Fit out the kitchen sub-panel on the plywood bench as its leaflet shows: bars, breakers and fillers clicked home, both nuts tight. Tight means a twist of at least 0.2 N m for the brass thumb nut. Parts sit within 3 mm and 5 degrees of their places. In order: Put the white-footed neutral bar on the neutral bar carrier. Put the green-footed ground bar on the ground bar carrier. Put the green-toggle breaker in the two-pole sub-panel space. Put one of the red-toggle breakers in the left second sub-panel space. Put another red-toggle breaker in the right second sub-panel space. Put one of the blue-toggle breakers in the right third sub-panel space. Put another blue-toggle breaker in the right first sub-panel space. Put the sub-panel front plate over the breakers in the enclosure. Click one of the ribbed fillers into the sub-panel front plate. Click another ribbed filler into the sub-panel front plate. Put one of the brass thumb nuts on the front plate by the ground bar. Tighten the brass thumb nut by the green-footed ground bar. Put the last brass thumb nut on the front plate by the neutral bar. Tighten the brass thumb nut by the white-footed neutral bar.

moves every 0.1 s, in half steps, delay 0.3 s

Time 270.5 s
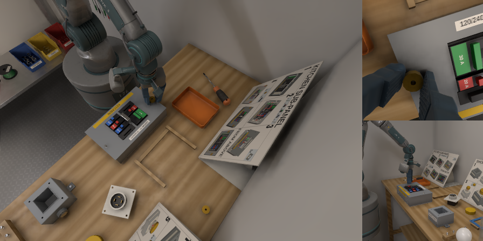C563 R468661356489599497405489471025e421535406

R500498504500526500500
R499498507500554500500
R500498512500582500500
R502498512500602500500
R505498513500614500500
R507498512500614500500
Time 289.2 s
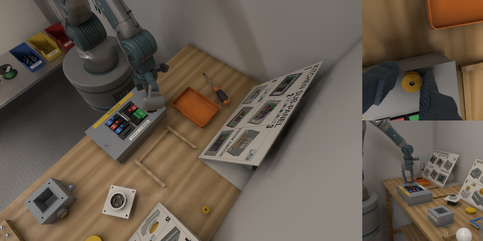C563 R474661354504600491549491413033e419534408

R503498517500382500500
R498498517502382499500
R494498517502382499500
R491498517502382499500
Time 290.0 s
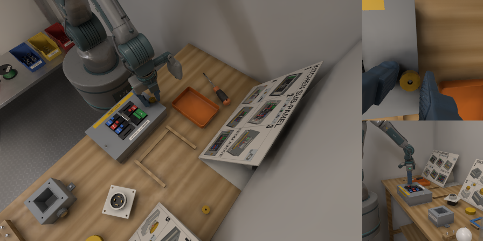C563 R474661360507599508571490569033e419535406

R483498503500382500500
R483498498500382500500
R484498495500384500500
R486498492500388500500
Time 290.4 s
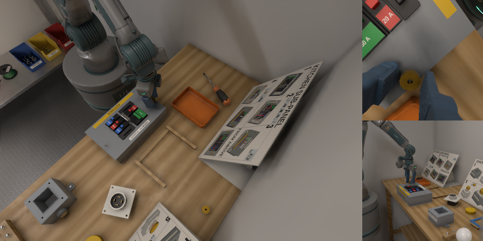C563 R472661361500599511504489599033e420535405

R492498490500404500500
R498498492498426501467
R499498494498460501500
R499498498
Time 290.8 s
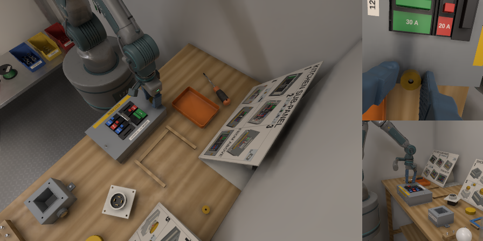C563 R469661360493599508428489569033e421535405

R498498501500500500500
hold
R497498502500500500500
hold
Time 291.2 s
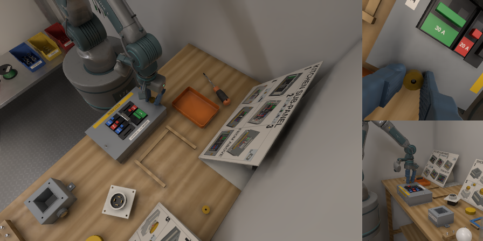C563 R469661358490599505409489540024e422535405

hold
R498498505500528500500
R501498506500558500500
R503498510500588500500
R506498510500608500500
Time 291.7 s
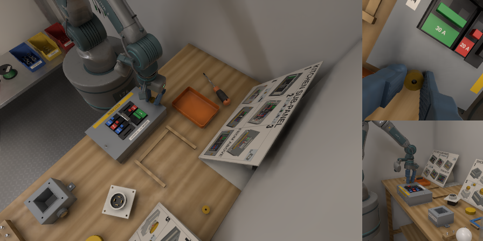C563 R469661359490599506412489546023e422535405

R509498509500618500500
R508498507500620500500
R509498504500620500500
R511498503500620500500
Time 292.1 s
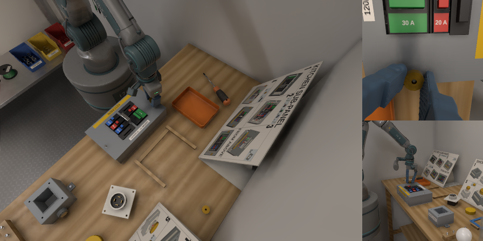C563 R471661360496599510464489593023e421535404

R509498500500622500500
R508498498500622500500
R507498496501620502500
R504498495501614502500
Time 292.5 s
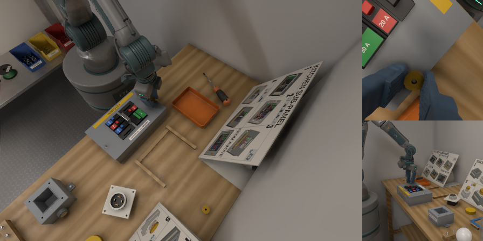C563 R473661359505599510547489587023e420535405

R503498498500586500500
R501498502500554500500
R501498502500538500500
R499498503500534500500
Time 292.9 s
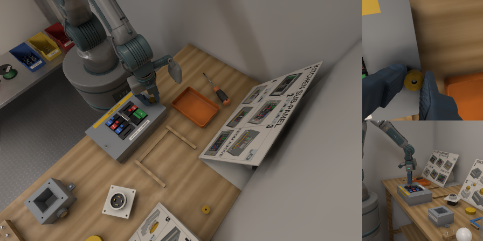C563 R475661357509600504595490530023e419534407

R499498503500534500500
R499498503500534500500
R501498502500542500500
R500498500500550500500
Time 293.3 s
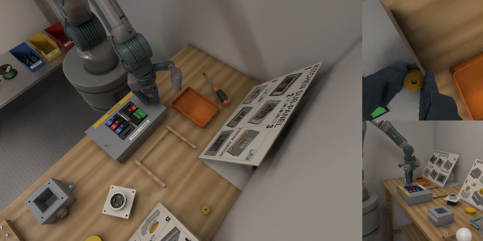C563 R475661357510600501599490506023e418534407

R500498500500554500500
R500498500500552500500
R499498503500540500500
R500498504500526500500
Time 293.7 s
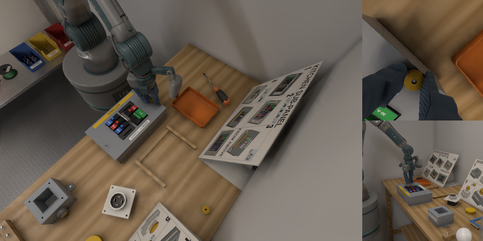C563 R474661356509600498597490478023e418534408

R500498504500520500500
R500498504500520500500
R500498504500520500500
R500498504500522500500
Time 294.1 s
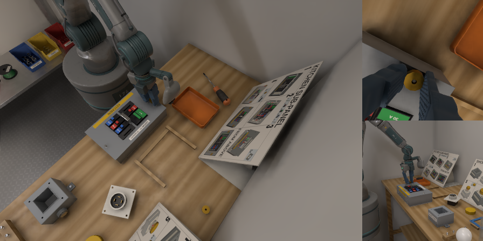C563 R474661355509600496589490455023e418534408

R499498503500532500500
R498498501500546500500
R498498501500554500500
R498498501500552500500
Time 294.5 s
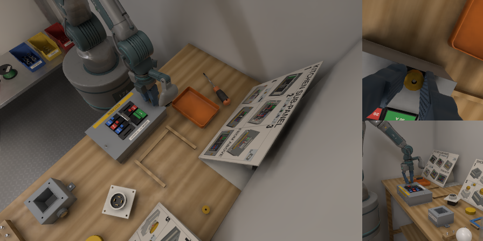C563 R474661355508600494581491442023e418534408

R499498503500540500500
R501498502500490500500
R502498503
hold
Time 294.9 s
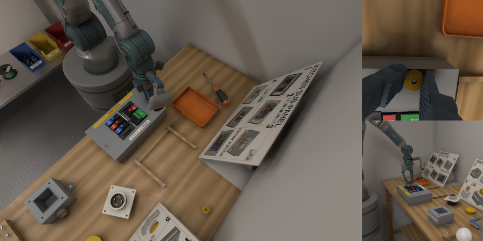C563 R473661354505600492557491418023e418534408

hold
hold
R498498501499516498500
R498498501499530498500
R498498501500524500500
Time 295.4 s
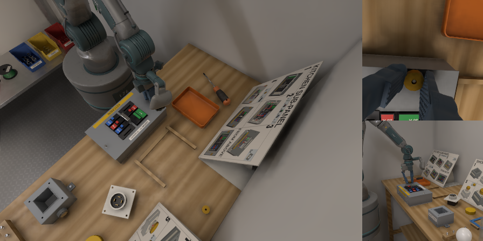C563 R473661354505600493563491423023e418534408

hold
hold
R498498501499518498500
R496498500499532498500
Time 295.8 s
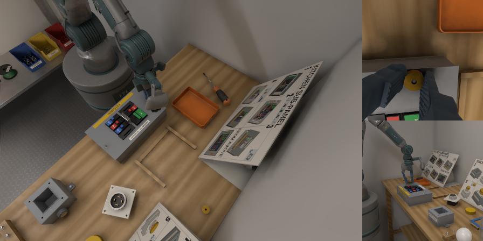C563 R473661354504600492553491415023e418534408

R497498502500526500500
R498498501
hold
R499498503499502498500
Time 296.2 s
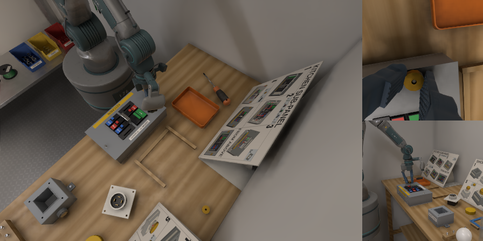C563 R472661354504600491541491409023e418534408

hold
hold
R498498501500502500511
hold
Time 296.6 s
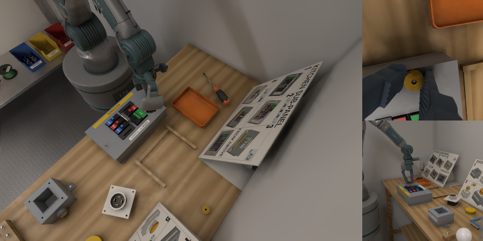C563 R472661354503600491540491409023e418534408

hold
hold
hold
hold
R499492503
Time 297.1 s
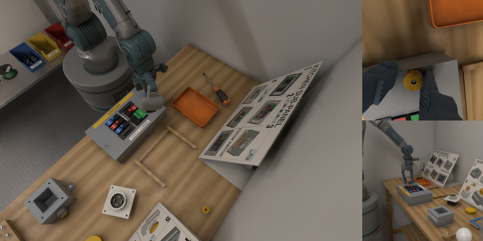C563 R472661354503600491539491408034e418534408

R499484503
R500466500500496500500
R501450497499486498503
R505446488501466497503
R508456477503442498503
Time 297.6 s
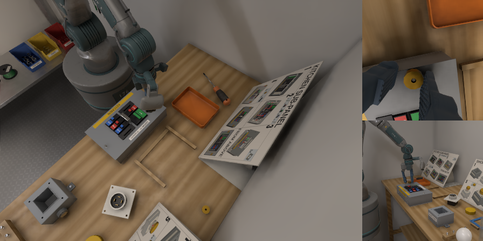C563 R473658354503600491540491409034e417534410

R513474465503418498500
R514490460505402497500
R516498459506394499500
R516498459506392499500
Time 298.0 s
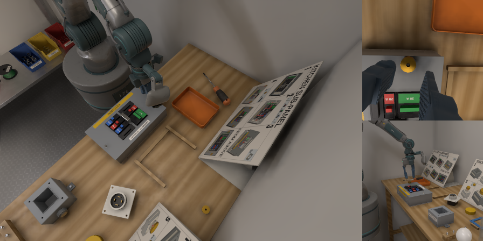C563 R474650350507600494565491425037e414533411

R514498460506392499500
R513498458507390501500
R513500458506390503500
R512500456505392504500
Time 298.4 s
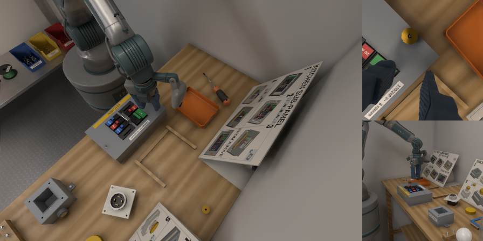C563 R478650340508599507600492501037e422537399

R511498457503392505500
R511498457503392505500
R512498456501392506500
R511498455499392507500
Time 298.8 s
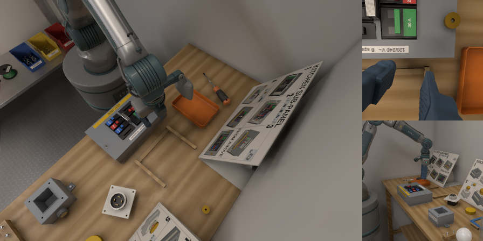C563 R481650331496599513569493572037e430542388

R513498454498392508500
R513498454498392508500
R514498451497392506500
R514498451494392506500
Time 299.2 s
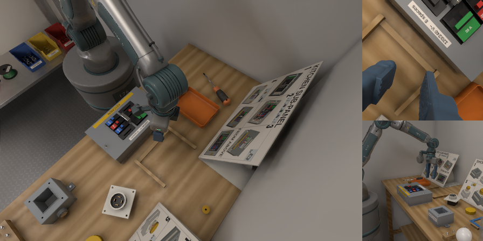C563 R483650322484599507508494600037e436546384

R517498452493392504500
R520498450493396504500
R524504441492410502500
R533512431492430502500
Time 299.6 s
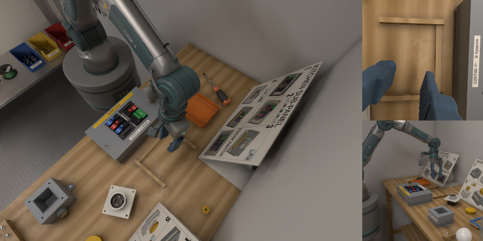C563 R487650310482598488428495569037e440549382

R545522416492456502500
R554530404494480501500
R559538396493494499500
R558538395
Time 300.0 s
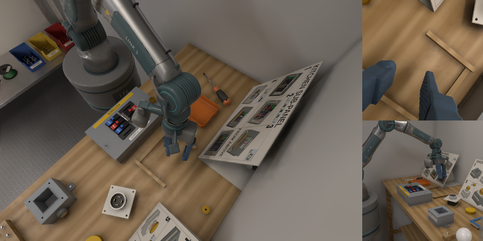C563 R493652298489597477403495526037e441551379

R557538397493500499500
R554540404
R549542423495500498500
R537540443495502498500
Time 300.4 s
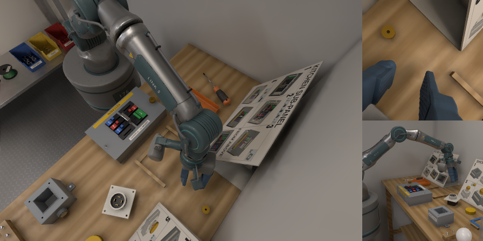C563 R506660276489596474402495520037e452568365

R524530469
R514518488
R506506499
R501500502
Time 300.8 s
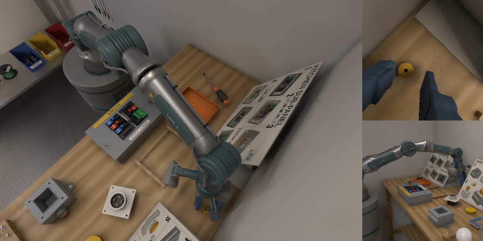C563 R516670260489595472402495521037e461596351

hold
hold
R499502503500476500500
R502510499500456500500
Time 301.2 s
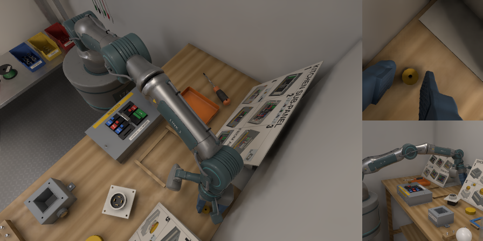C563 R516671260489595471402496521037e462597351

R500520500500456500500
R500532500500470500500
R503528501
R503516501499496498500
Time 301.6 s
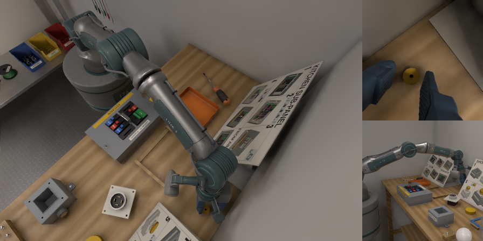C563 R517674259496595470400495498037e460593351

R502504503
R500500504498500501475
hold
R500500504500500500500
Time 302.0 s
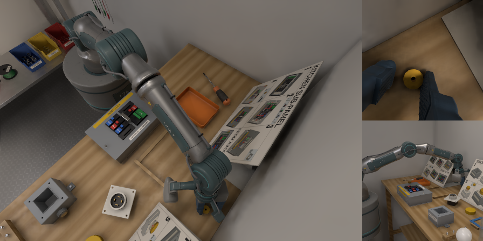C563 R517678259499595469400496491037e460593351

hold
hold
hold
hold
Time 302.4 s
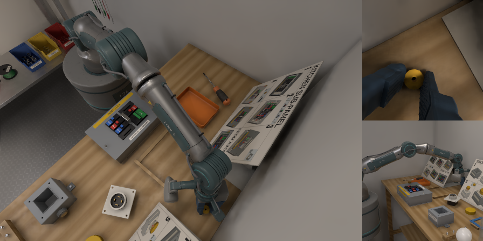C563 R517678259498595469400495491024e460593351

hold
R497492506
R492480511
R479458523
R464442538
R447432557
R433432574
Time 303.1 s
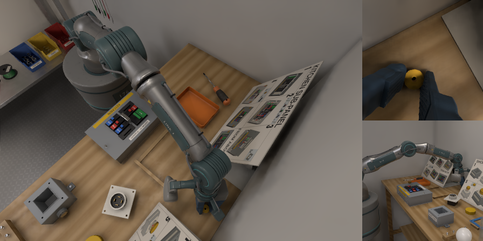C563 R517677260498595469400495491024e459591352

R423434584501498502500
R419440584
R409450576
R400462567503500501500
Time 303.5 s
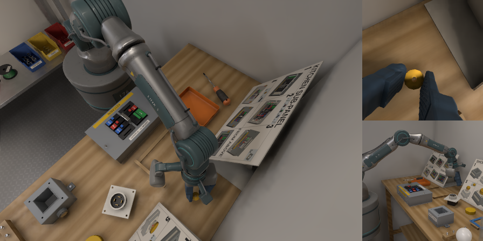C563 R505663272499595468400496491024e448565365

R389476559
R381486554
R377490550501498502500
R377490550
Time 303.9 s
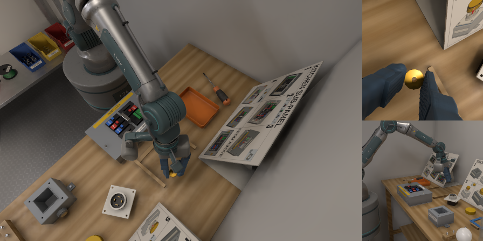C563 R485654287500595468401496490024e433548379

R377490550
R377490550503500501500
R382492547
R392496544501500502500
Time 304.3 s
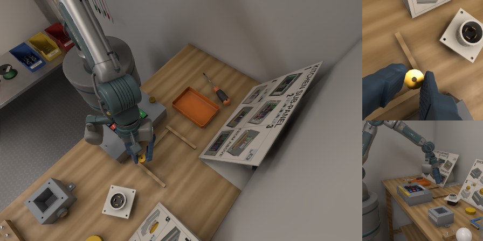C563 R463652296500595468401496488024e422541387

R416508535
R442518523
R470520512
R489514504
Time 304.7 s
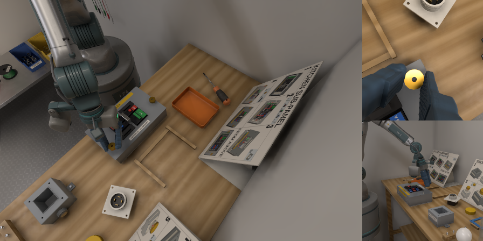C563 R436651307501595469401497488024e409535401

R499506503500498500500
hold
R499498503
hold
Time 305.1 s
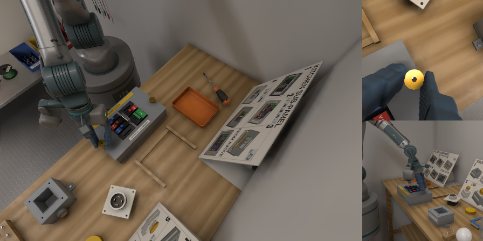C563 R430655309500595469401496488024e409535400

R499498503
R500500504500502500500
R503504505
R503508505
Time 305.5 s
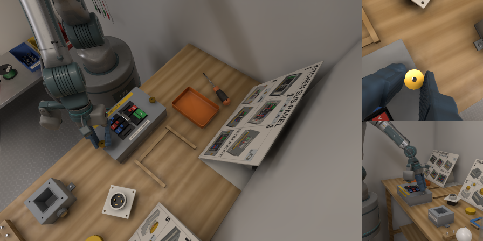C563 R430656309501595469401497487024e409535400

R500510504
R499508503
R499508503
R500510504
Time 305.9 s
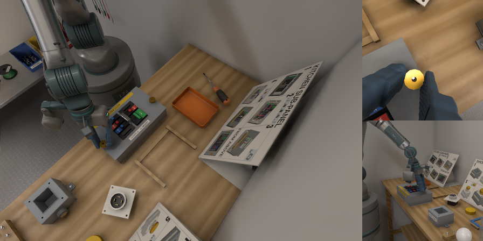C563 R431658309500595470401497488024e409535399

R499510503
R499508503
R499498503
hold
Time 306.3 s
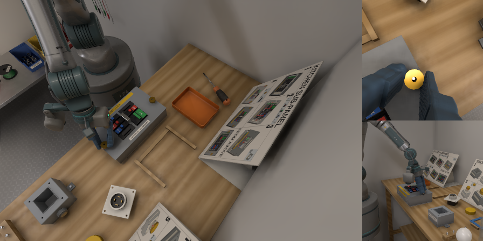C563 R431660309500595469401496488023e409535397

hold
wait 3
R498498505498526501500
R499498507500554500500
R500498509500576500500
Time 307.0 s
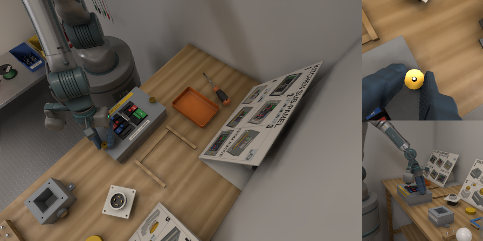C563 R431660309500595469401497488023e409535397

R501500511501586497500
R501500511499596498500
R504500511498608497500
R506500510498616497500
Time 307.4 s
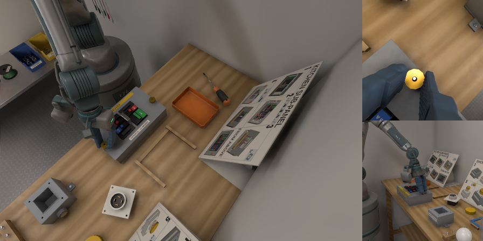C563 R431660311486595471404495529023e413536395

R508500510498618497500
R509500509498616497500
R510500506498616497500
R509500504496618497500
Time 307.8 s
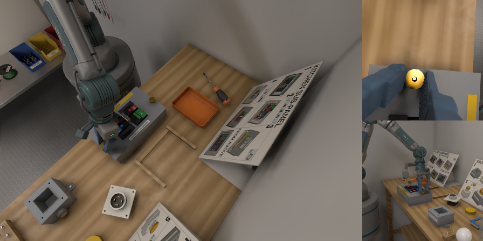C563 R432660312470595489453496588022e420541386

R510500501497618499500
R509500500497618499500
R508500498497618499500
R507500496497616499500
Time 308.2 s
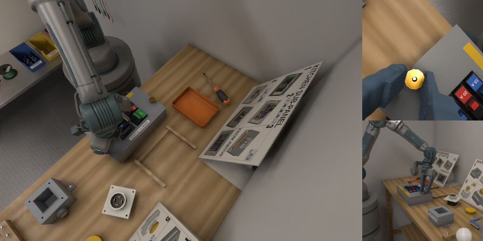C563 R435660312471595514535497593022e421546375

R504500495497616499500
R503500494497618499500
R501500493498618501500
R499500494498618501500
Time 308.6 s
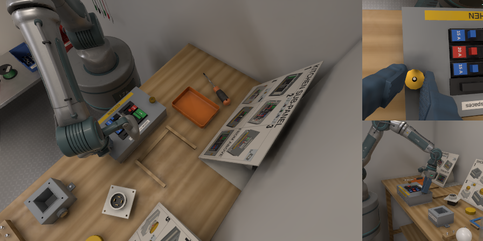C563 R436660311488595530589497545022e419549370

R496500493498618501500
R494500494498618501500
R491500496500616500500
R489500497500616500500
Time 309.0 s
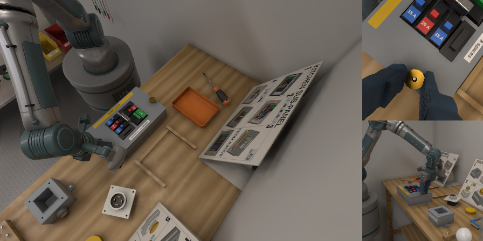C563 R436660308517595526588497453022e410546372

R488500500500618500500
R489500501500618500500
R489500504501616502500
R490500506502608499500
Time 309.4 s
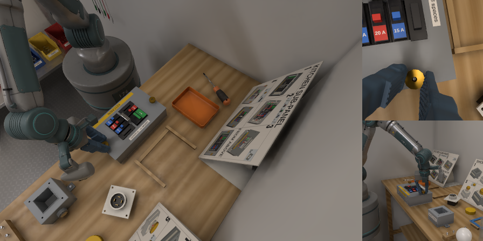C563 R435660307530595504522497403022e406541382

R490500508502596499500
R492500507502588499500
R493500508499580498500
R495500507499570498511
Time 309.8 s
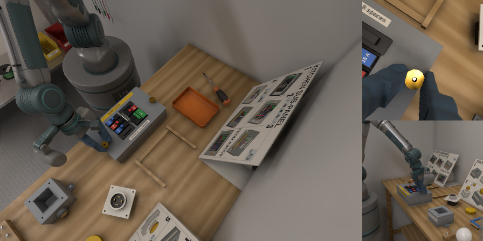C563 R433660307525595482452496412022e406537391

R497500506501546497500
R497500504501520497500
hold
hold
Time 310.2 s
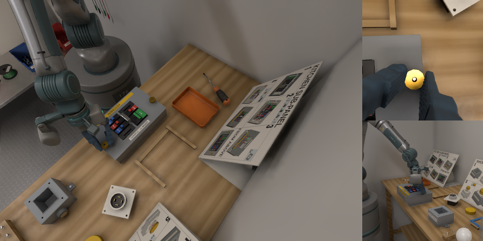C563 R431660308510595471412495453022e408536396

hold
hold
hold
R502496503
